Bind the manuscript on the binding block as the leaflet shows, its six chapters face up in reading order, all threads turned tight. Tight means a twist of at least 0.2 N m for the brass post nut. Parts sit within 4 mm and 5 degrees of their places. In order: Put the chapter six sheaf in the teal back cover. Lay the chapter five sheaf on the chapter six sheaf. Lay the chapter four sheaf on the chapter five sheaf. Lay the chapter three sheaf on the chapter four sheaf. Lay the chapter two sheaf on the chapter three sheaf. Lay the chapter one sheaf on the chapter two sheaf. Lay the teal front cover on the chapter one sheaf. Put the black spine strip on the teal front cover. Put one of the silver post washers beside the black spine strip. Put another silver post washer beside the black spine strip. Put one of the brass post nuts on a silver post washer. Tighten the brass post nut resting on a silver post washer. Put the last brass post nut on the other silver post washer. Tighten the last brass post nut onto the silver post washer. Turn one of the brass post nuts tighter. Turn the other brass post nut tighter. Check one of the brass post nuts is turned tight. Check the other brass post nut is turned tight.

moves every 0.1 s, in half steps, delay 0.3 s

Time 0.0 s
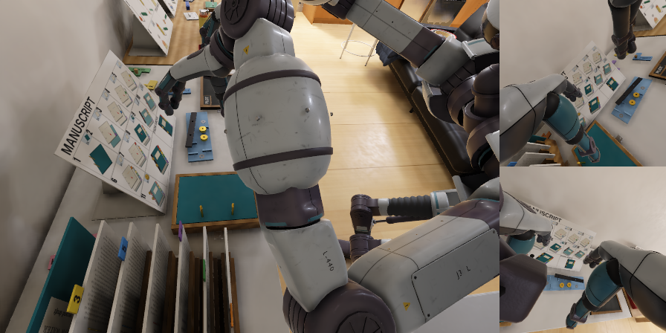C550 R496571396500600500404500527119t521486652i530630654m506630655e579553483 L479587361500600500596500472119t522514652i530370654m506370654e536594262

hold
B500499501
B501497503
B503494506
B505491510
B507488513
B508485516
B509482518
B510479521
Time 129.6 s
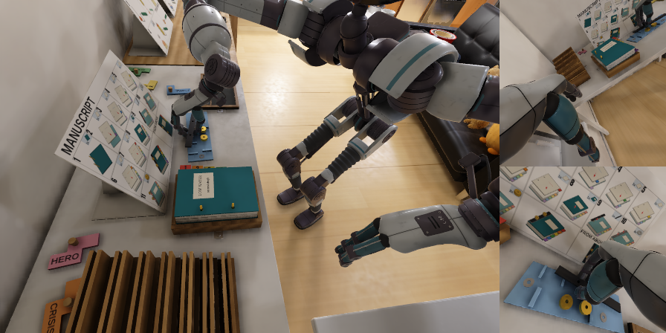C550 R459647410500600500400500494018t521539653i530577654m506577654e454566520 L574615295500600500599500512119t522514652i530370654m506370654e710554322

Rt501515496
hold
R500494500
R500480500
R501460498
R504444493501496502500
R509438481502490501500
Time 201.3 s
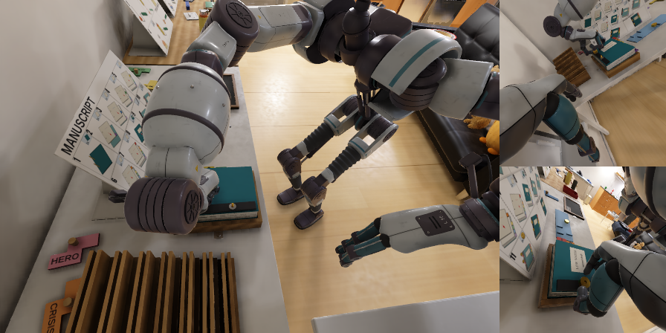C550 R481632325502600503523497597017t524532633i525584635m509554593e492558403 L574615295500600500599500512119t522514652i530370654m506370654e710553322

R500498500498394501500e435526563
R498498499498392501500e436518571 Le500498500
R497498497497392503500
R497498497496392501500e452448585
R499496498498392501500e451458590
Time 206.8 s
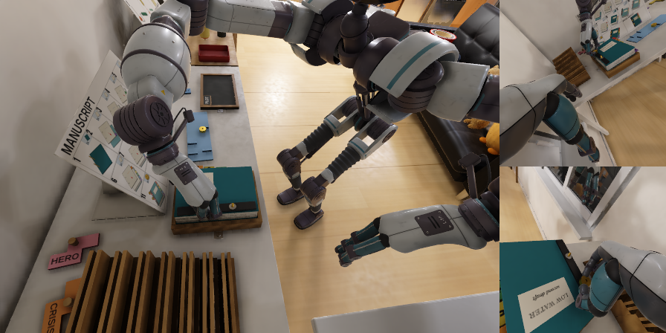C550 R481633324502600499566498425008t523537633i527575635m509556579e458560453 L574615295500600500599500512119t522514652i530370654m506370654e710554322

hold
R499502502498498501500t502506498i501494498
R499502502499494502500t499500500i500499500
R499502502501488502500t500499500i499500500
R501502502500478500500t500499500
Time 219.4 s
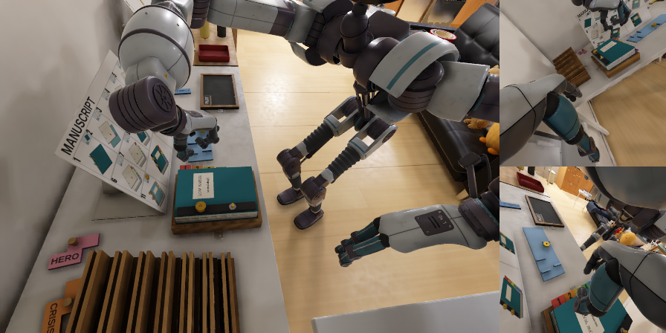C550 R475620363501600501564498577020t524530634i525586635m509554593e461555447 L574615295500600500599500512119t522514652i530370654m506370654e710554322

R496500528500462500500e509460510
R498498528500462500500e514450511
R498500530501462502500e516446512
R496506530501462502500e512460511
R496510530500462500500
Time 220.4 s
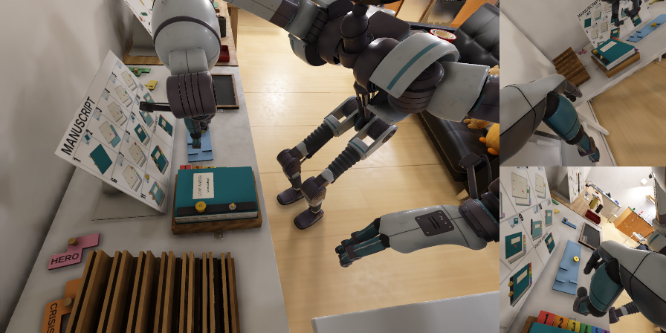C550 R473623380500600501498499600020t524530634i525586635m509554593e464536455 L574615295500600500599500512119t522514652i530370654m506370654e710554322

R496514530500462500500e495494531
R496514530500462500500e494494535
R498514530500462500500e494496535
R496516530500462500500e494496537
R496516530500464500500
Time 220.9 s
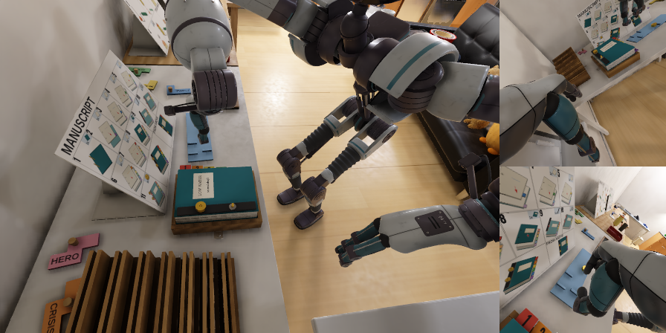C550 R472627388500600501463499593020t524530634i525586635m509554593e462536464 L574615295500600500599500512119t522514652i530370654m506370654e710554322

R496514530500464500500
R496514530500462500500
R496514530498462501500
R496514530498462501500e488518558
R496514530500462500500
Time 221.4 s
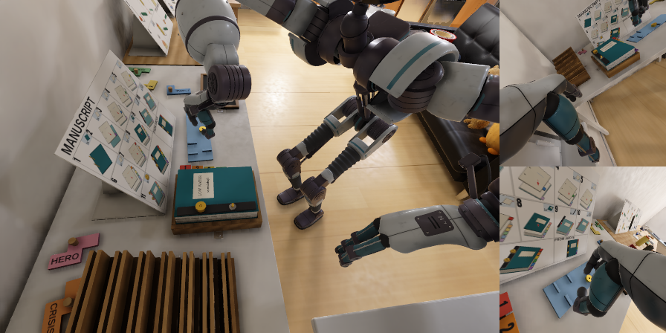C550 R471631397500600501430499571020t524530634i525586635m509554593e460535477 L574615295500600500599500512119t522514652i530370654m506370654e710554322

R495516531500462500500
R496514528500462500500
R496514530500464500500
R496514530498464501500
R496516530498462499500e498528578
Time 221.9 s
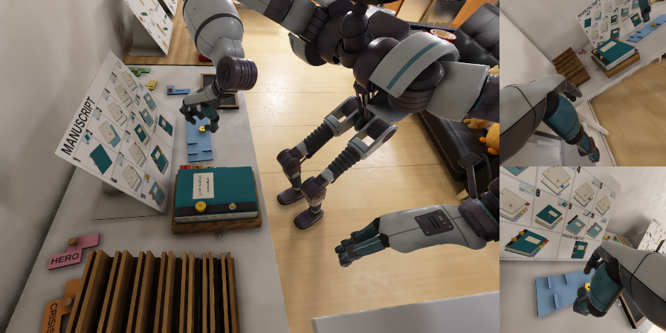C550 R470635404500600501411499545020t524530634i525586635m509554593e458538490 L574615295500600500599500512119t522514652i530370654m506370654e710554322

R496516530500462500500e495546581
R496514530500466500500e499542580
R497514526498470499500e507528571
R497512520498474499500e506534563
R496518516500480500500e499552552
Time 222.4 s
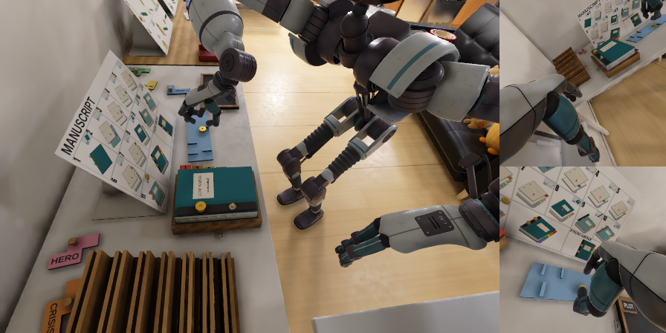C550 R469639412500600501401500511020t524530634i525586635m509554593e457544508 L574615295500600500599500512119t522514652i530370654m506370654e710554322

R498522513500486500500
R498516507
hold
hold
R500500500
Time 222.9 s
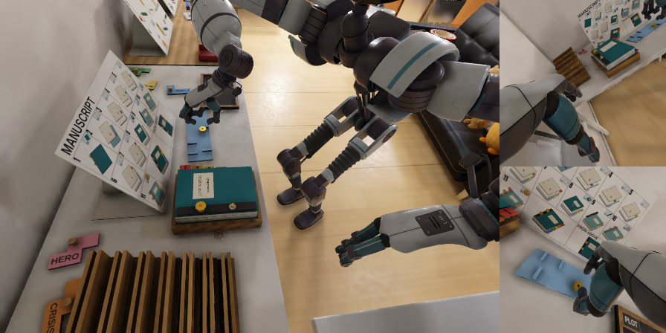C550 R468643417500600501401500489020t524530634i525586635m509554593e457555523 L574615295500600500599500512119t522514652i530370654m506370654e710554322

R500502500
R500506500
R500508500
R500510500
R502510499
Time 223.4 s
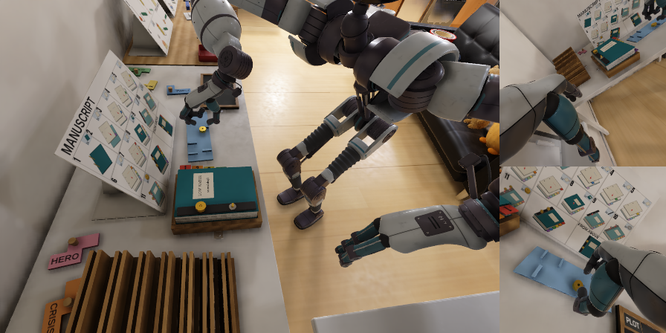C550 R468644417500600500401500488020t524530634i525586635m509554593e457555524 L574615295500600500599500512119t522514652i530370654m506370654e710554322

R502510499
R500510500
R500510500
R500510500
R500510500
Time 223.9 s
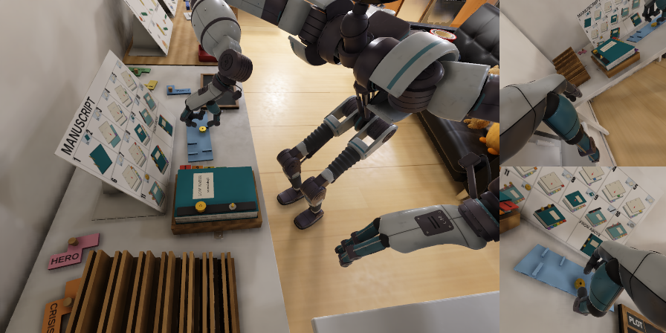C550 R468647417500600500401500488020t524530634i525586635m509554593e457557523 L574615295500600500599500512119t522514652i530370654m506370654e710554322

R500512500
R500512500
R500510500
R500510500
R500510500
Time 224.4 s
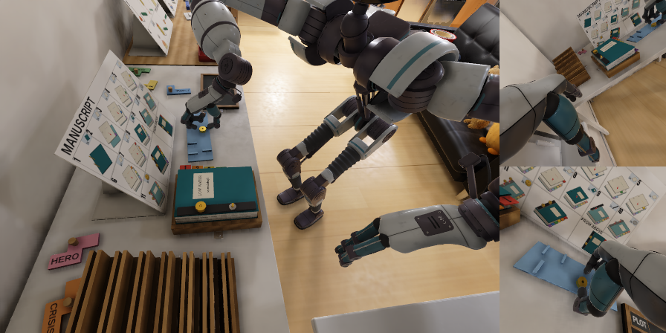C550 R468649417500600500401500488020t524530634i525586635m509554593e456558523 L574615295500600500599500512119t522514652i530370654m506370654e710554322

R500510500
R500510500
hold
R500498500
hold
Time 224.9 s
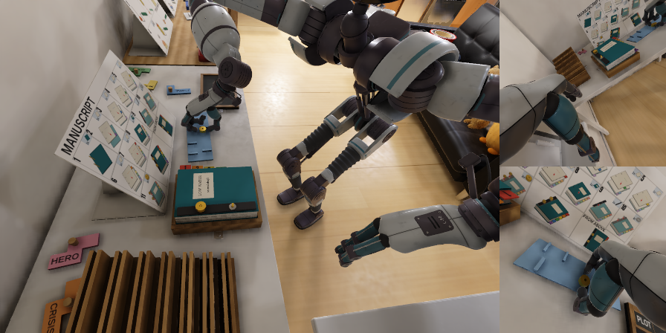C550 R468652417500600500401500488020t524530634i525586635m509554593e456560522 L574615295500600500599500512119t522514652i530370654m506370654e710554322

hold
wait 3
R501500502t500504500i500496500
Rt500505500i500495500
Ri501495500
Ri501495500
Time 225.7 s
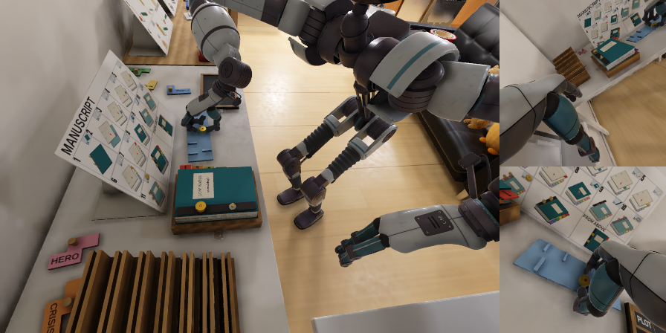C550 R468652417500600500401500488020t524530633i525586635m509554593e456560522 L574615295500600500599500512119t522514652i530370654m506370654e710554322

Rt500501500i501495500
Rt500501500i500495500
Rt500503500i499500500
Rt500501499i500498499m500500499
Rt501503498i501496498m500500496
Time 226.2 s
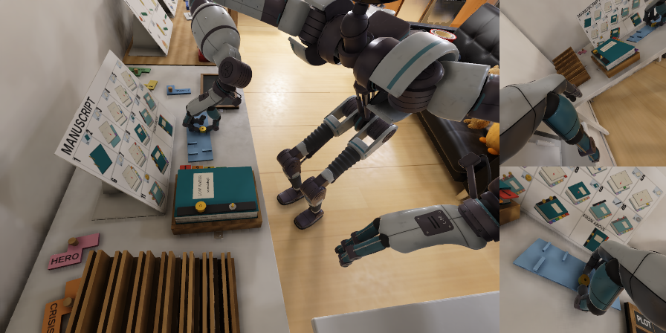C550 R469652417500600500401500488011t524535634i526579635m509554593e456560522 L574615295500600500599500512119t522514652i530370654m506370654e710554322

Rt500505497i501493497
Rm500500496
Rt500507498i501493498m500500496
Rt501506498m500500496
Rm500500496
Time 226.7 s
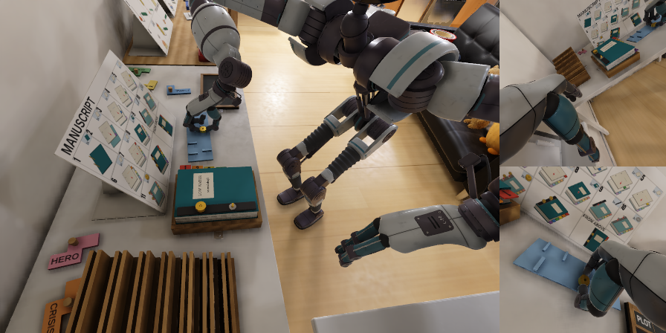C550 R468652417500600500401500488009t524536633i526576635m509554589e456560522 L574615295500600500599500512119t522514652i530370654m506370654e710554322

Ri501493497m500500496
R499492498500498500500
R501474496m500500496
R504460486500494500500
R509452474500488500500
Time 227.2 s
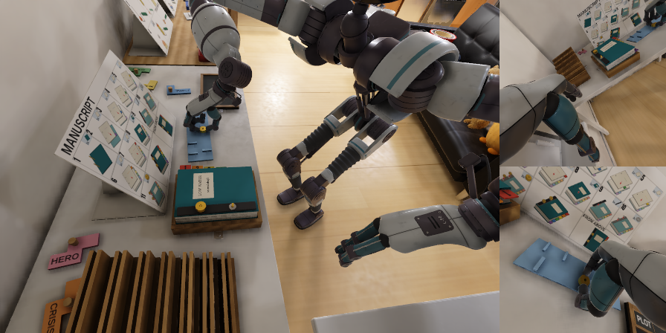C550 R469652417500600500401500488008t524537633i526576635m509555584e456560522 L574615295500600500599500512119t522514652i530370654m506370654e710554322

R515446458500482500500m500501498
R519440444500476500500e502458472
R522434435500472500500e503454468
R525428428500468500500e504456465
R526432426499466498500e504462465
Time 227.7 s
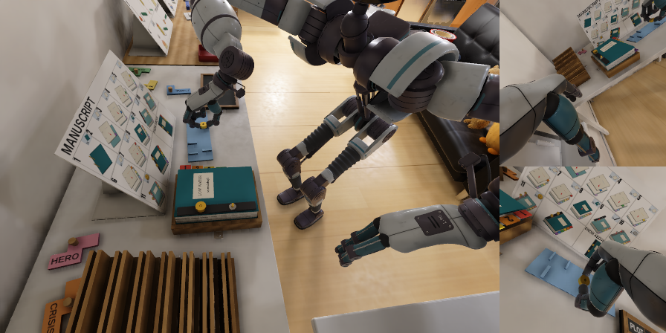C550 R470642412500600500402500480008t524537633i526576635m509555579e457555521 L574615295500600500599500512119t522514652i530370654m506370654e710554322

R525434424498466499500e506464463
R527450421498464501500e502472458
R527476417500462500500e497488447
R527494417499462498500e493500448
R527500417498464499500e492506446
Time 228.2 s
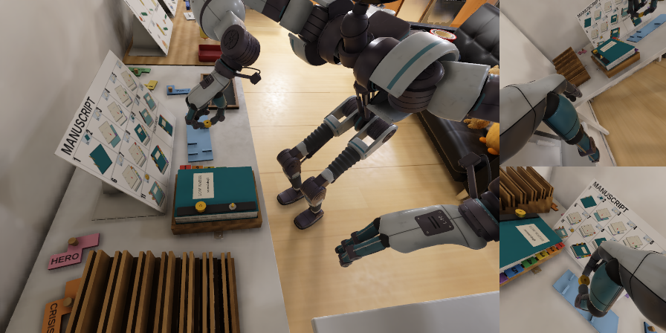C550 R477624393500600500412500452009t524537633i526576635m509556578e458543510 L574615295500600500599500512119t522514652i530370654m506370654e710554322

R527502417498464499500e494508443
R527506417498462499500e495512441
R527510417498462499500e495516441
R527510417498464499500e496516438
R527512417498464499500e496522438
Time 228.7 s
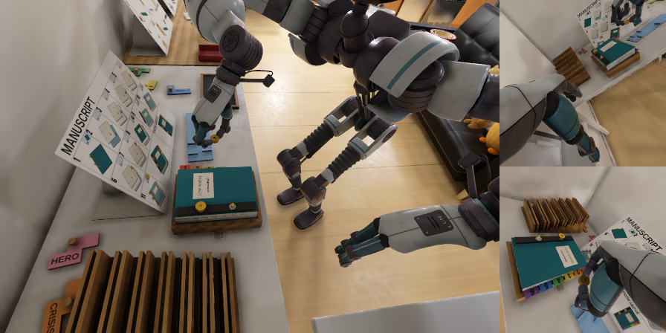C550 R485620370500600501434500425009t524537633i526576635m509556578e457541494 L574615295500600500599500512119t522514652i530370654m506370654e710554322

R527514417498462499500e500522435
R526514419498464501500
R525512424498466501500
R525512430498468499500
R520512440498472499500
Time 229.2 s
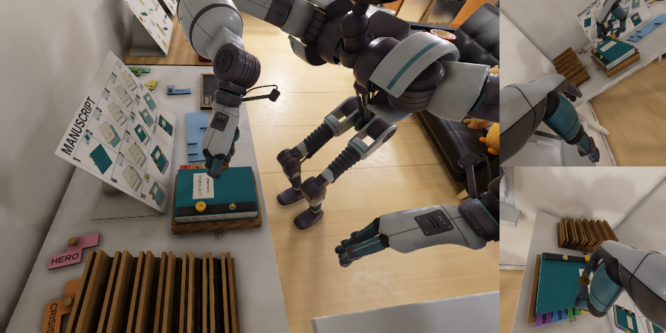C550 R493623348500600501464501407009t524537633i526576635m509556578e456545476 L574615295500600500599500512119t522514652i530370654m506370654e710554322

R515514452498478499500
R510518464498484499500e504516470
R506516477498490501500
R503508491
hold
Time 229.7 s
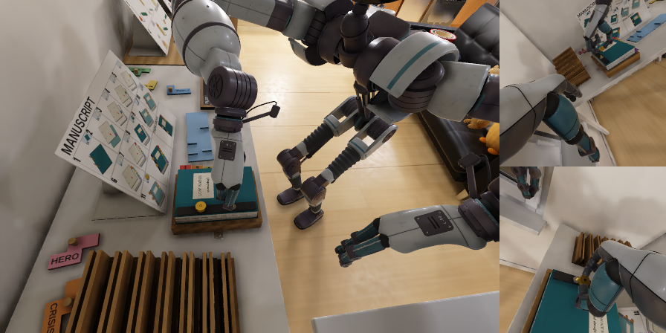C550 R499626330500600500491500400009t524537633i526576635m509556578e458550461 L574615295500600500599500512119t522514652i530370654m506370654e710554322

R501500502499500498500
hold
hold
R499502498
R498506499
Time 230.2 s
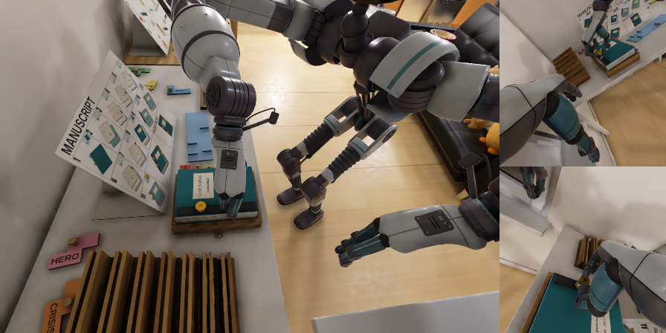C550 R500628327500600500495500400009t524537633i526576635m509556578e458552459 L574615295500600500599500512119t522514652i530370654m506370654e710554322

R498510499
R498510501
R500510500
R500510500
R500510500
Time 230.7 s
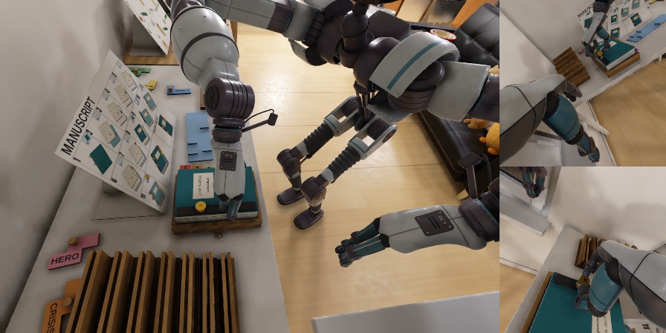C550 R499629327500600500495500400009t524537633i526576635m509556578e458553458 L574615295500600500599500512119t522514652i530370654m506370654e710554322

R500510500
R500510500
R500510500
R500508500
R500500500
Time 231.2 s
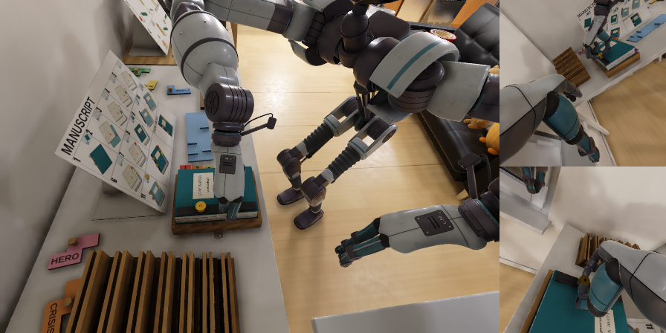C550 R499632327500600500495500400009t524537633i526576635m509556578e458554458 L574615295500600500599500512119t522514652i530370654m506370654e710554322

hold
hold
hold
hold
hold
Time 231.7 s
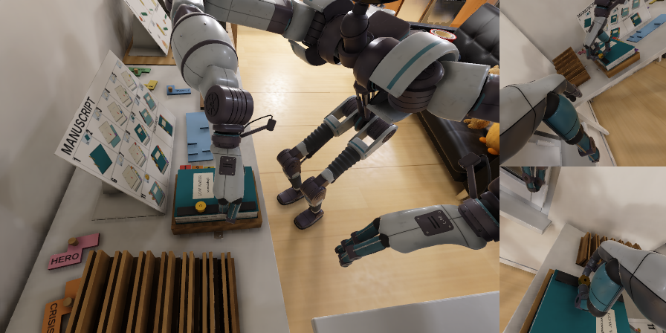C550 R499632327500600499495499400009t524537633i527576635m509556578e458555458 L574615295500600500599500512119t522514652i530370654m506370654e710554322

hold
R500500500501506502500t502509497i502490495
R500500500501514502500t502510497
R500500500500524500500t502511497i502489495
R501500502500532500500
R501500502500542500500
R501500502501554502500e517480466
R502500501501572502500
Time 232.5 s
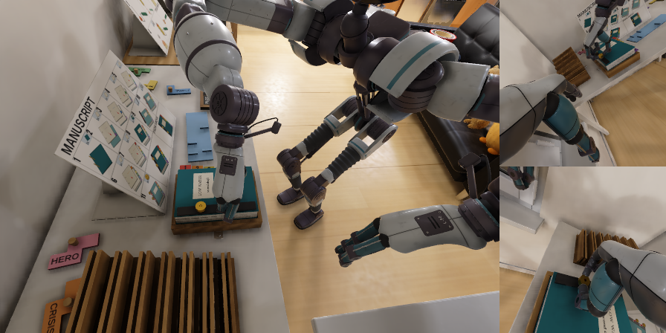C550 R499632327500600500482500402008t524537633i527575635m509556578e458554457 L574615295500600500599500512119t522514652i530370654m506370654e710554322

R502500501501586502500e534474432
R502500501501594502500
R502500501501598502500e549480410
R502500499501600502500
R502500499503598503500
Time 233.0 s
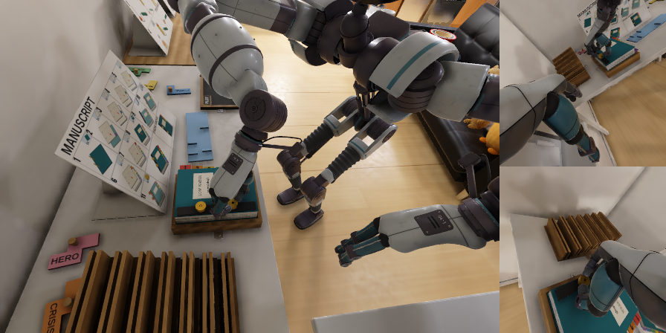C550 R499633328501600500427500431008t524537633i527575635m509556578e463549447 L574615295500600500599500512119t522514652i530370654m506370654e710554322

R504500499503596503500e549528410
R504500499502596501500e537554422
R502500499502598501500
R502502499502598501500
R502502499502598501500e542520444
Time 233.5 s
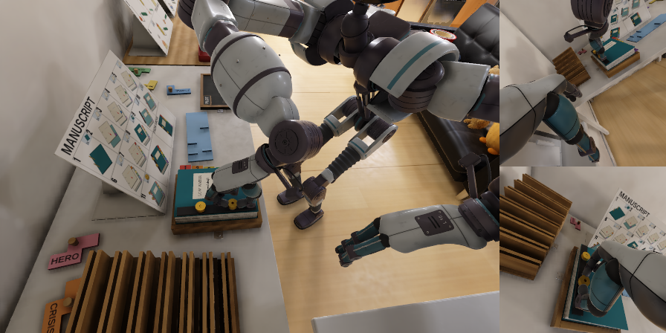C550 R500633328500600499403501524008t523537634i527575635m509556578e476554422 L574615295500600500599500512119t522514652i530370654m506370654e710554322

R502502499502598499500e544492451
R502500499502598499500e541488461 Le498494501
R500500500502600499500e527500471
R499502498501600498500
R499502498499598498500
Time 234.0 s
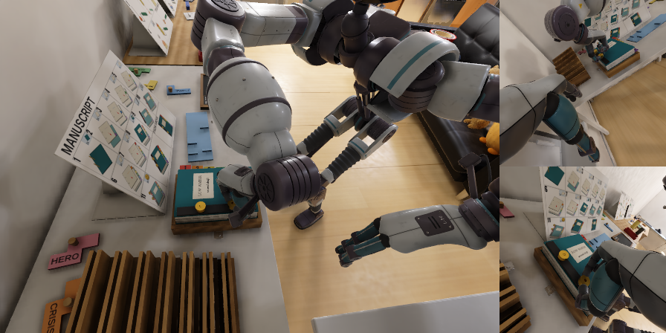C550 R501632328499600499451501587008t523536634i527575635m509556578e484558410 L574615295500600500599500512119t522514652i530370654m506370654e710554322

R498502499499598498500e477548513
R498502501499600496500
R498504501499600496500e451552546
R496504501497600497500
R496504501497600497500
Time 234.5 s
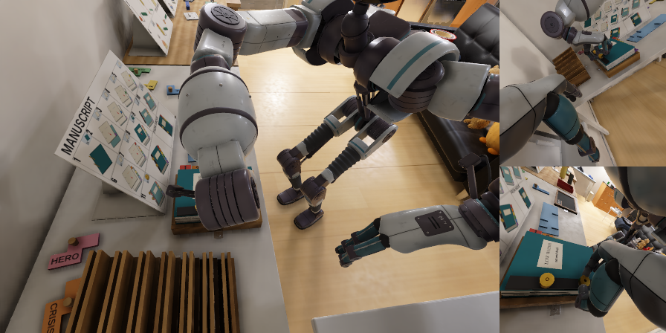C550 R501633327498600500548501587009t523536634i527574635m509556578e484566409 L574615295500600500599500512119t522514652i530370654m506370654e710553322

R496502501497600497500
R494502502497600497500
R494502502495598497500t505512495
R494502502495598497500
R494502502495598497500
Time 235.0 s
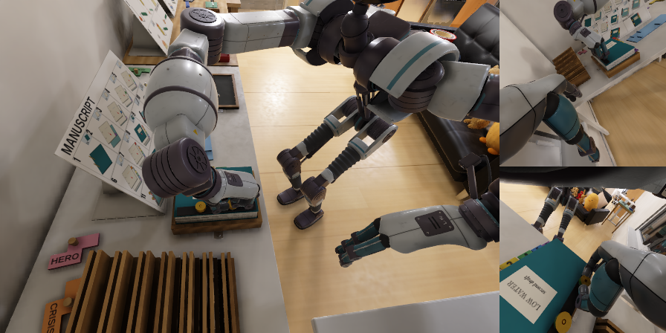C550 R501633326498600501597502523009t523536633i527574634m509556578e472571422 L574615295500600500599500512119t522514652i530370654m506370654e710553322

R495502504493590498500e467450587
R497500505493576498500e481432570
R497500505493558498500e495432547
R497500505495544497500 Le502508499
R499500504496526499500
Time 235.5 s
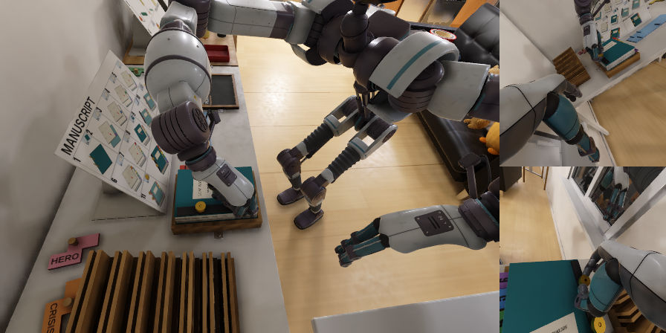C550 R500633326498600502580503441008t524537633i527575634m509556578e461562445 L574615295500600500599500512119t522514652i530370654m506370654e710553322

hold
hold
hold
R500500500500500500500
hold
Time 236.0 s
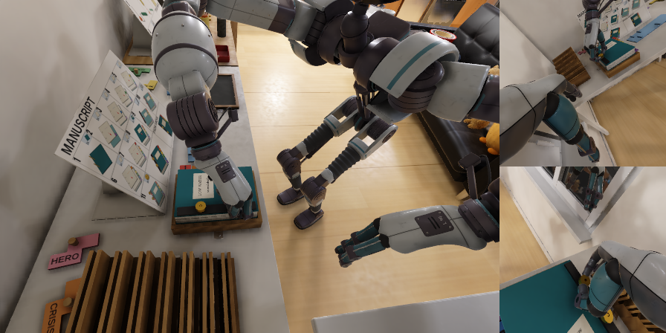C550 R500633326500600500561501421008t524537633i527575635m509556578e461550452 L574615295500600500599500512119t522514652i530370654m506370654e710554322

R501500502
hold
R500500500
hold
hold
hold
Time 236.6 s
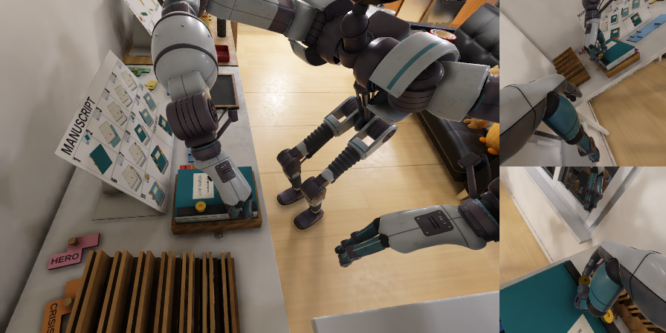C550 R500633326500600501561501421008t525537633i527575634m509556578e461551451 L574615295500600500599500512119t522514652i530370654m506370654e710554322

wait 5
R501500502498498499500t501508498i501493498
R501502504498494499500t500502500i500498500
R502502506497488497500t500499500i500500499
R501502504497480497500i500500499
R503504503499462498500t501499499i500500499
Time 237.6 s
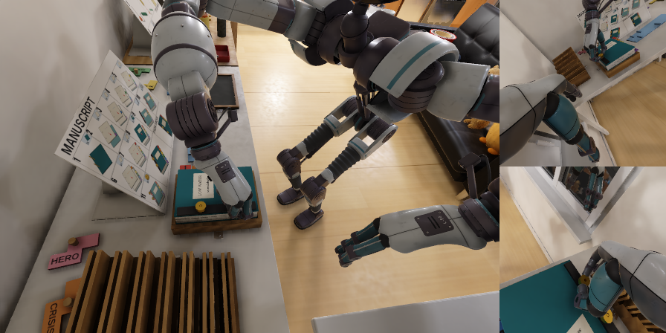C550 R500633326500600500562500421009t525537633i527575635m509556578e460551452 L574615295500600500599500512119t522514652i530370654m506370654e710554322

R501502502500440500500t500498500
R502502499502416499500t500496500i500502499
R500502500502400499500t499496500i499506499m500499505
R502502499504392499500t499498500i499507500m500499507
R502500499504390501500i499504501m500500507
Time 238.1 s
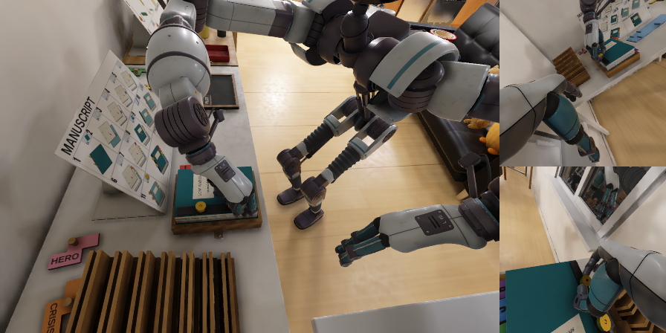C550 R501633327502600498582497443012t525535633i526578635m509556578e459563449 L574615295500600500599500512119t522514652i530370654m506370654e710554322

R504498501505390503500t500501500m500500508
R504498501503390503500m500500507
R502498501503390503500m500500506
R502498501506392505500e570462425
R502498499504396505500e567422438
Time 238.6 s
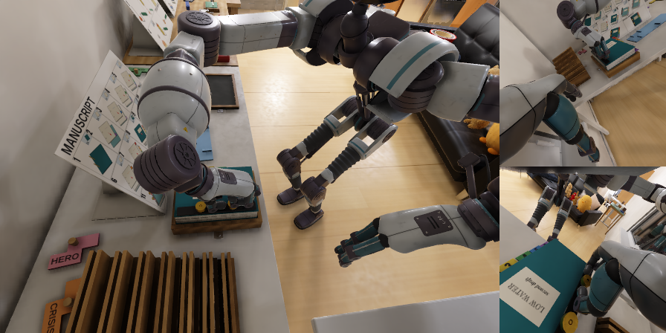C550 R500633327504600500593496537018t524532633i525585635m509555587e472574422 L574615295500600500599500512119t522514652i530370654m506370654e710554322

R500494500502398506500e560406455
R498494501502396506500e543426475
R496496501501392504500
R497500503503392503500e493478512
R496498501501392504500e469500530
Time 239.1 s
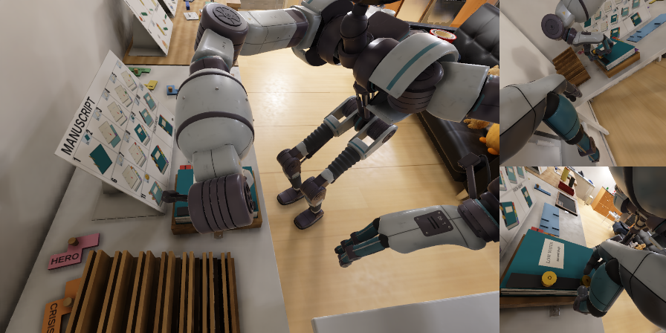C550 R501633328502600503520497598017t524532633i525584635m509555593e488561406 L574615295500600500599500512119t522514652i530370654m506370654e710554322

R498500499499390502500e456512540
R498500499499390502500e445516554 Le500506500
R498496499499390502500e442506565
R498496499498390501500e439498576
R499498498498390501500
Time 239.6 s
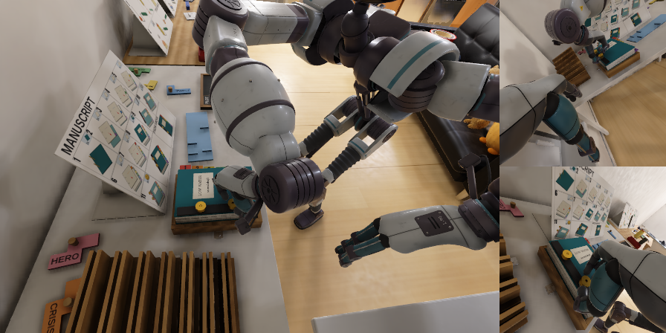C550 R500633328498600503428497569017t524532633i525584635m509555593e484557410 L574615295500600500599500512119t522514652i530370654m506370654e710554322

R499498498498390501500e437500598 Le499500498
R500500500498390499500
R498500501498392499500
R498498499498396499500
R498498499497400497500
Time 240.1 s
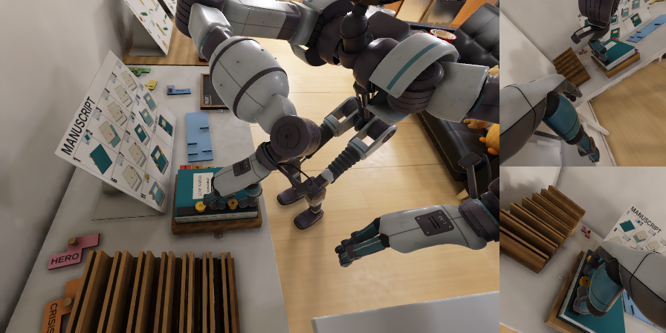C550 R500633327496600501403496474017t524532633i525584635m509555593e469557430 L574615295500600500599500512119t522514652i530370654m506370654e710555322

R499500498497408497500
R500498500497422497500
R499498498497446497500
R499498498497474497500
hold
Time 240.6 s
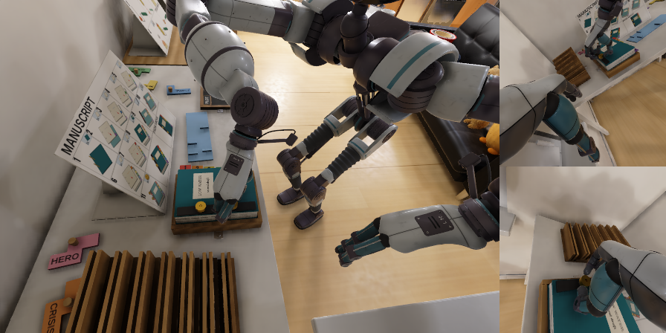C550 R500633327497600498464497407017t524532633i525584635m509555593e458560454 L574615295500600500599500512119t522514652i530370654m506370654e710555322

hold
R500500500499486498500t500501500i500498500
R500500500499474498500t500505500i501495500
R498500501499482498500
Ri501495500
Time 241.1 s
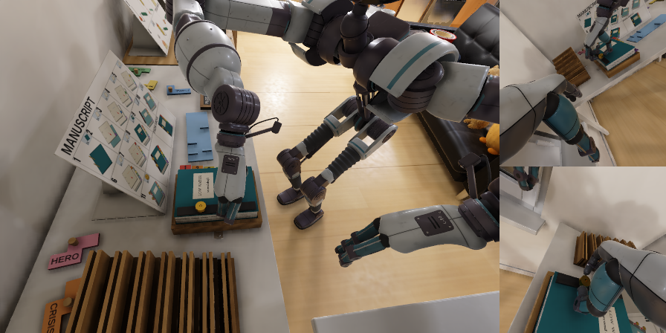C550 R500633327498600497488496401017t524532633i525584635m509555593e456563459 L574615295500600500599500512119t522514652i530370654m506370654e710555322

R500500500502502499500t500497500i501495500
R499500498502506499500t500499499i500499499
R499502498500510500500t501506497i501494496m500500497
R498502501500514500500t501515494i502488493m500499496
R500498500500522500500t502517493i503485492
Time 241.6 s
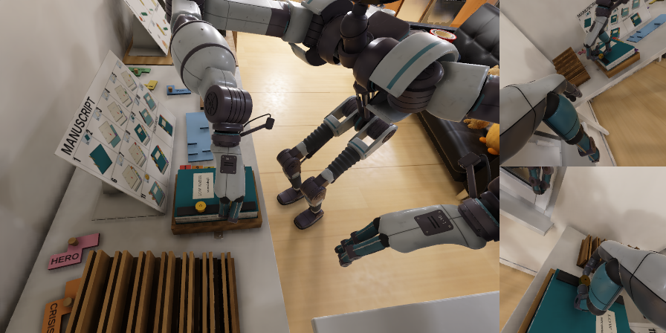C550 R500632327500600496499496400011t524535633i527578635m509555593e455564460 L574615295500600500599500512119t522514652i530370654m506370654e710555322

R500498500500532500500i502486494m500500496e505482490
R500498500500544500500t502518493i503484493m500500496
R500498500500554500500m500500496
R500498500500572500500m500500496
R502498499501590502500
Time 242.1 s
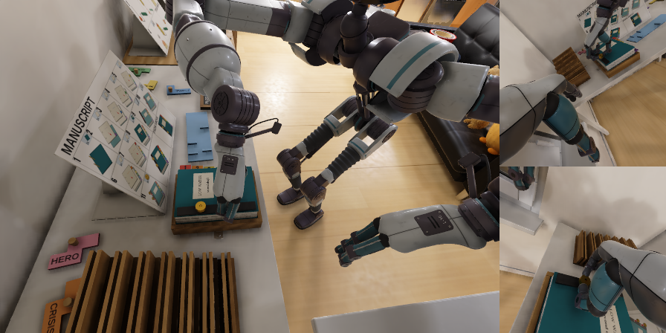C550 R499633327500600497481497402007t524537632i527575633m509554588e456562458 L574615295500600500599500512119t522514652i530370654m506370654e710555322

R502498499501598502500t503516493i501486493m500500496e541478406
R502498499501598502500t503515494m500500496
R502498499503598503500t504514494i500487494m500501497
R502500499503598503500i500488494m500501498e556496400
R502500499502598501500t503513494m500501499e560496407 Le501494502
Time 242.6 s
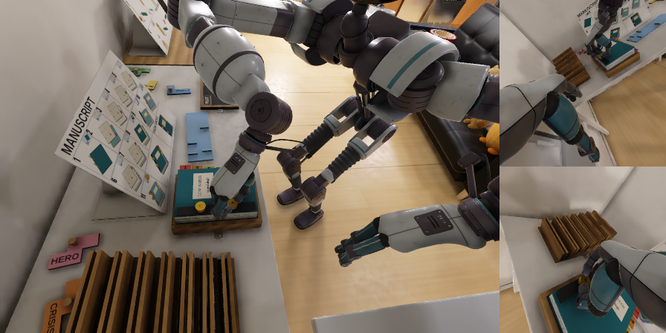C550 R499633327499600497422498438007t523537633i529575634m509554582e462558444 L574615295500600500599500512119t522514652i530370654m506370654e710555322

R502498499504600501500t503513495i501489495
R500500500504600501500
R500500500504598501500i502490495e555502432
R500500500504598501500t503512495i502490495e561466440 Le501496502
R500500500502598501500e558462449
